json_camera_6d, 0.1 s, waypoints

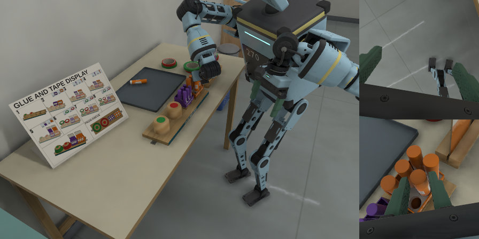R 94 -215 1369, -22 3 98, 95 -21 22, 30. L 291 -54 911, -15 82 55, -35 -57 74, 110. Base. Camera 833, -3 -77 -64
{"right": {"position": [0.094, -0.215, 1.369], "rotation": [-0.215, -0.976, -0.022, 0.953, -0.214, 0.216], "gripper": 0.030}, "left": {"position": [0.291, -0.054, 0.911], "rotation": [-0.923, 0.083, -0.375, -0.353, -0.566, 0.745], "gripper": 0.110}, "base": [0.000, 0.000, 0.000]}

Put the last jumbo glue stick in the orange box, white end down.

{"right": {"position": [0.094, -0.249, 1.346], "rotation": [-0.207, -0.978, -0.023, 0.953, -0.207, 0.221], "gripper": 0.030}, "left": {"position": [0.290, -0.054, 0.910], "rotation": [-0.925, 0.073, -0.374, -0.347, -0.567, 0.747], "gripper": 0.110}, "base": [0.000, 0.000, 0.000]}
